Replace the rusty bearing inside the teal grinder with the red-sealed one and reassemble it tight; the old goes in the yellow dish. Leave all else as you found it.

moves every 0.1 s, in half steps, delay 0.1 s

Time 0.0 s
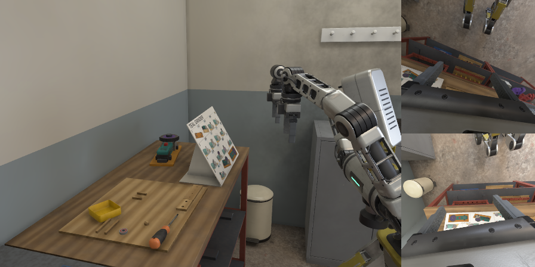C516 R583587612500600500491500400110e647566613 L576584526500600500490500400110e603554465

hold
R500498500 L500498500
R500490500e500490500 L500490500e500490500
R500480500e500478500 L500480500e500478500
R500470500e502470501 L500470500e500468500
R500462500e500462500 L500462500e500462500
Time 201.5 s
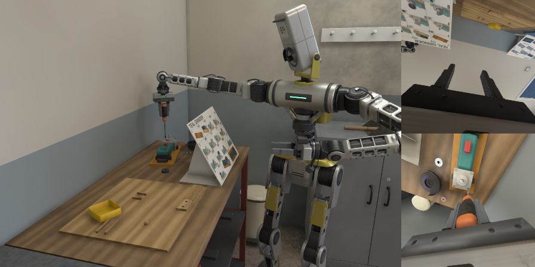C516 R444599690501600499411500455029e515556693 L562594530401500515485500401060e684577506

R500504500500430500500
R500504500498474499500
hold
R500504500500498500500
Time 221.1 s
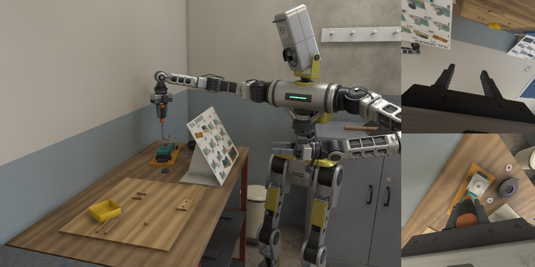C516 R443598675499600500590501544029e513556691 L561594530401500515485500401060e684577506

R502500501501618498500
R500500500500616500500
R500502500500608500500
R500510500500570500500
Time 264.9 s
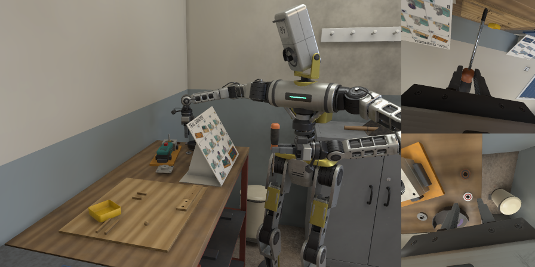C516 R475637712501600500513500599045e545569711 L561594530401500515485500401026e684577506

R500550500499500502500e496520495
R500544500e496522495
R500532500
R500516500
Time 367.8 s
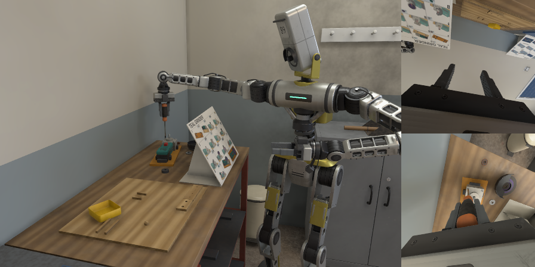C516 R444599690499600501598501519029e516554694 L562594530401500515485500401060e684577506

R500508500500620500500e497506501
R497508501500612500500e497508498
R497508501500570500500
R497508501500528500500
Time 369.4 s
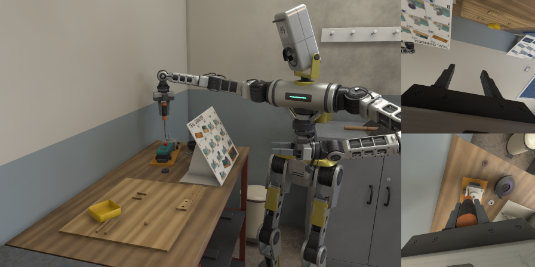C516 R444597690499600500585500553029e516555694 L561594530401500515485501401060e684577506

R500498500500384500500
R500498500500384500500
R500500500500382500500
R500500500500382500500e500504500
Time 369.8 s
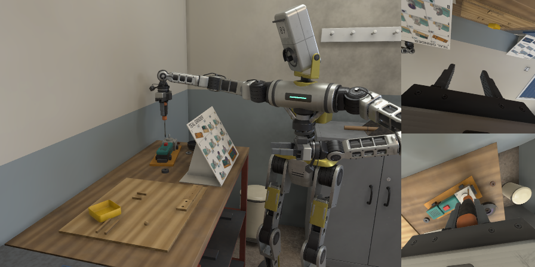C516 R444597690499600500514500599029e516554694 L561594530401500515485500401060e684577506

R500500500500382500500
R501500498500382500500
R501500498500382500500
R500498500500384500500
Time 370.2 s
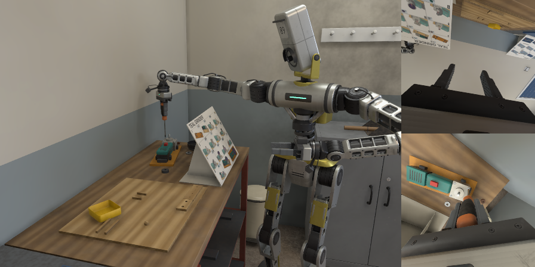C516 R444597690500600499433500574029e516554694 L561594530401500515485500401060e684577506

R500500500500384500500
R500500500500382500500e494506498
R500498500500382500500
R500500500500382500500
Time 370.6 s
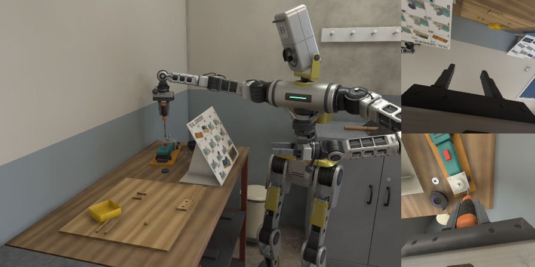C516 R444597690500600499400500507029e515554694 L561594530401500515485500401060e684577506

R502500501501382498500
R502500501500392500500
R500510500500432500500
R502516501500482500500
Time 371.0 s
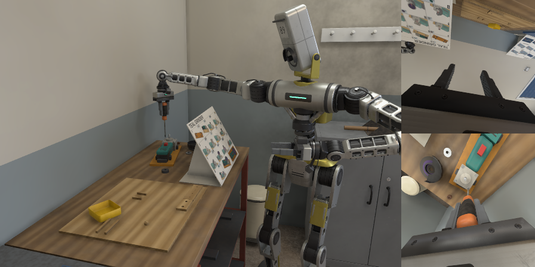C516 R444597690501600500429500429029e515554694 L561594530401500515485500401060e684577506

R500512500500544500500
R500508500500592500500
R498506499499614497500e497508498
R497508501498620499500
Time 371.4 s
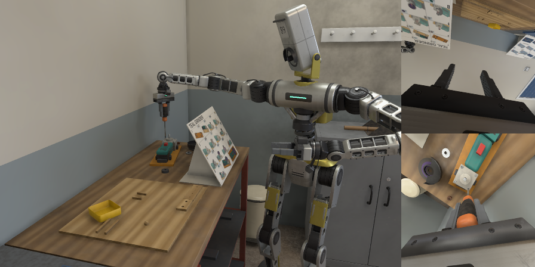C516 R444599690500600499415500447029e516554694 L562594530401500515485500401060e684577506

R498508499500620500500
R500508500500620500500
R498508499500620500500
R497508501498618499500
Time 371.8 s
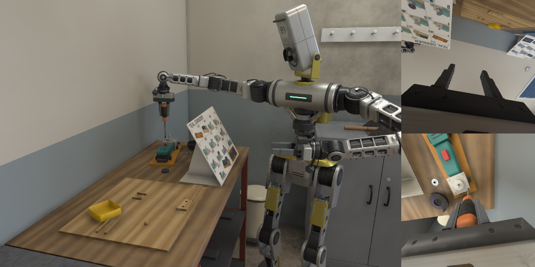C516 R444599690499600499409500542029e516554695 L562594530401500515485501401060e684577506

R497508501498618499500e502506501
R498508499500620500500
R498508499500620500500
R497508501500620500500
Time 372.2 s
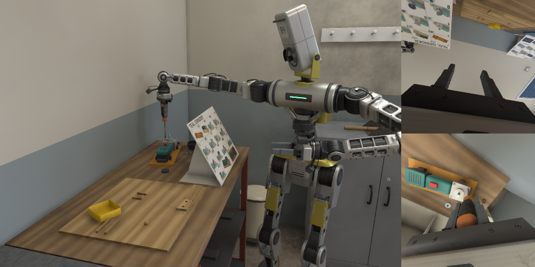C516 R444599690499600500474500597029e516554695 L562594530401500515485501401060e684577506

R497508501498620499500
R497508501500620500500
R498508499500620500500e502504501
R499508502500618500500e502508501
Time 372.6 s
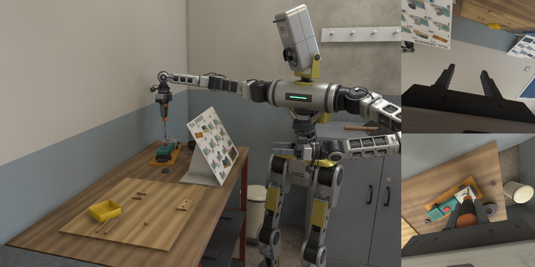C516 R444599690499600500558500582029e516554695 L562594530401500515485500401060e684577506

R497508501500618500500
R497508501500620500500
R497508501500620500500
R499508502500620500500
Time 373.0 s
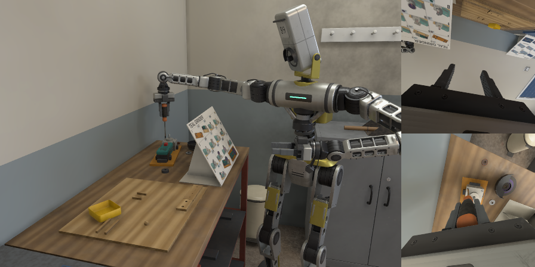C516 R444599690499600501598501519029e516554694 L562594530401500515485500401060e684577506

R499508502500620500500
R498508499500612500500
R497508501501570498500
R497508501501526498500
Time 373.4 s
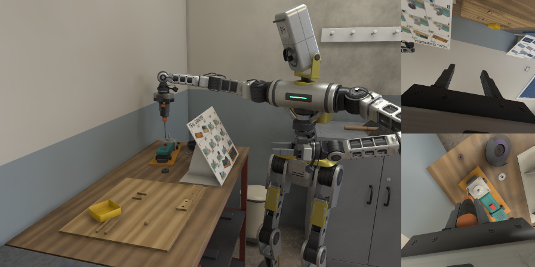C516 R444599690500600501575501434029e515554694 L562594530401500515485500401060e684577506

R499508502500506500500
hold
hold
R498498499
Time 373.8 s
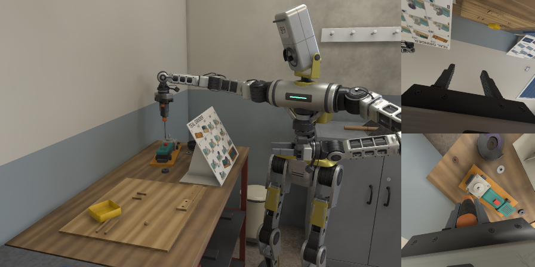C516 R444599690500600500572500430029e516554694 L562594530401500515485500401060e684577506

R498490499501494498500
R500488500500452500500e494506498
R500492500500408500500e504506501
R500498500500388500500e502502501
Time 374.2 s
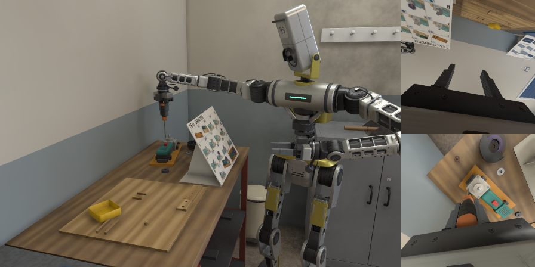C516 R444598690500600501586500449029e515555694 L561594530401500515485501401060e684577506

R500502500502384501500
R500500500500382500500
R500498500500382500500
R498500499500384500500
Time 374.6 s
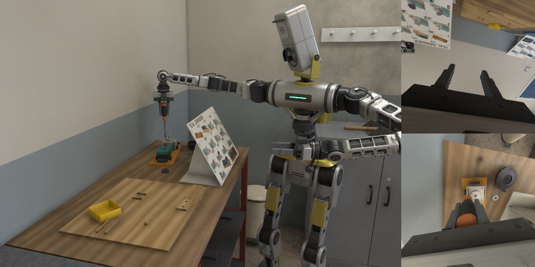C516 R444597690500600501594500533029e516554694 L561594530401500515485500401060e684577506

R498500499500384500500
R500500500500382500500e503504502
R500500500500382500500
R500498500500382500500
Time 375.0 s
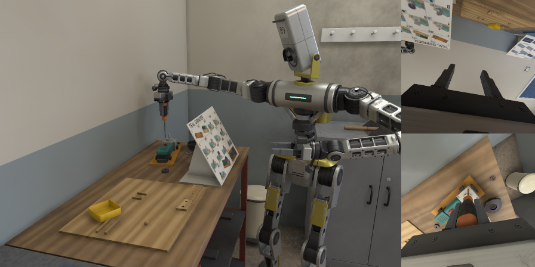C516 R444598690499600500535500594029e516554694 L561594530401500515485500401060e684577506

R500500500500382500500
R500500500500384500500
R500498500500384500500
R501500498500382500500e500504500
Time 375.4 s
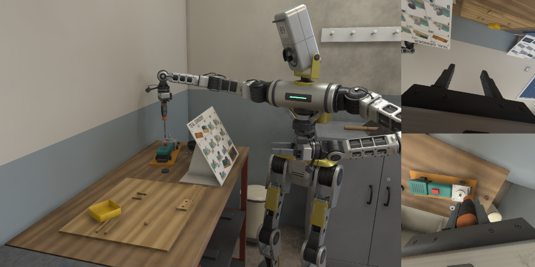C516 R444598690499600499451500587029e516554694 L561594530401500515485500401060e684577506

R501500498500382500500
R500500500500382500500
R502500501500382500500
R500500500500382500500
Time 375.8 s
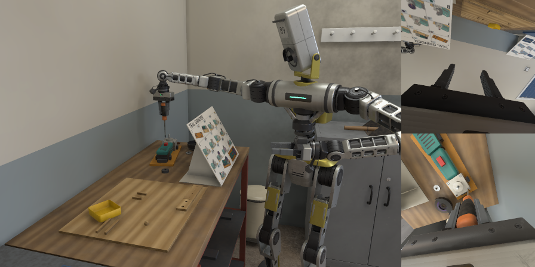C516 R444598690500600499402500518029e516554694 L561594530401500515485500401060e684577506

R500498500500384500500
R500498500500384500500e492506497
R502502501501390498500
R500510500500430500500
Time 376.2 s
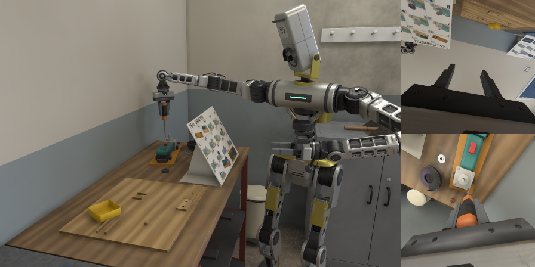C516 R444597690501600499423500436029e515554693 L561594530401500515485500401060e684577506

R500516500500482500500
R500512500500544500500
R500508500500594500500
R500508500500614500500
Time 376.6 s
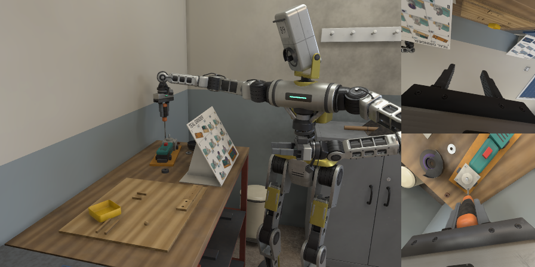C516 R444599690500600499421500439029e516554694 L562594530401500515485500401060e684577506

R500508500501618498500
R498508499499620497500e498506499
R497508501498620499500e500506500
R500508500500618500500e501500503
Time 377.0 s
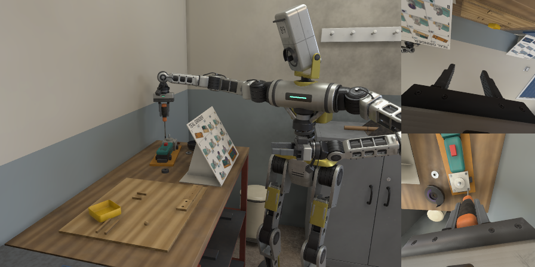C516 R444599690500600499401500510029e516554694 L562594530401500515485501401060e684577506

R500508500500618500500e502500504
R498508499498620499500e497502501
R497508501498620499500
R498508499500620500500
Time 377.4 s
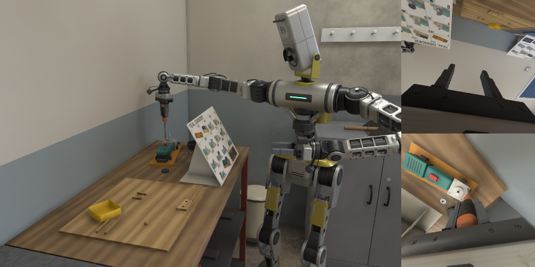C516 R444599690499600499454500589029e516554695 L562594530401500515485500401060e684577506

R498508499500620500500
R497508501498618499500
R497508501498618499500
R498508499500620500500e502506501
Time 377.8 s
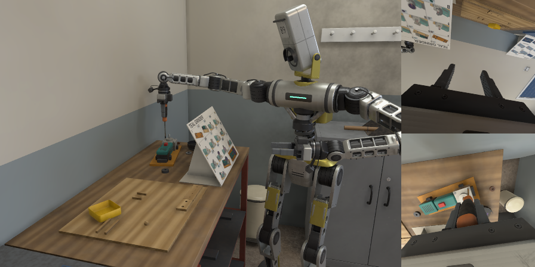C516 R444599690499600500528500596029e516554695 L562594530401500515485500401060e684577506

R500508500500620500500
R499508502500618500500
R497508501500618500500
R497508501500620500500
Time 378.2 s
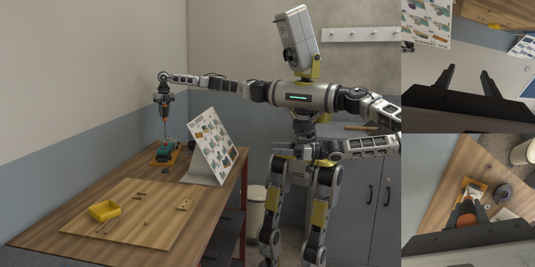C516 R444599690499600501595501530029e516554694 L562594530401500515485501401060e684577506

R497508501500620500500
R499508502500620500500
R500508500500612500500e497506501
R497508501500570500500
